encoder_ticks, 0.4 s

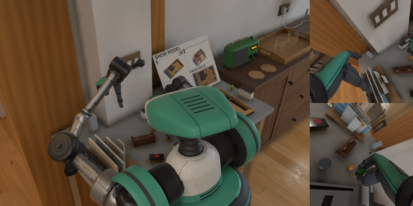R joints 40 43 -12 99 72 -85 -52, 550 -266 83, 20 -9 -97, 35 94 -1, 2, tips 15 34 124, 24 55 126, 6 49 124, -10 43 56, -22 42 51. L joints 103 15 -58 95 56 -111 64, 520 -11 325, 0 0 -100, -100 0 0, 96, tips 15 12 123, 24 -105 124, 6 -106 125, -10 -40 66, -21 -39 60. Torso joints 201. Base. Camera -402 514 1070, 63 -51 -59, -64 -77 -1
2506,2539,1912,3177,2863,1076,1453,2,15,34,124,24,55,126,6,49,124,-10,43,56,-22,42,51,3216,2220,1386,3126,2690,786,2773,96,15,12,123,24,-105,124,6,-106,125,-10,-40,66,-21,-39,60,201,0,0,2048

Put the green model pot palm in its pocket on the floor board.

2294,2645,2096,3247,2883,1160,1423,0,16,47,120,22,45,122,6,48,124,-10,43,55,-22,42,51,3217,2220,1386,3126,2690,786,2772,96,15,12,123,24,-106,124,5,-106,125,-10,-40,66,-21,-39,59,201,0,0,2048
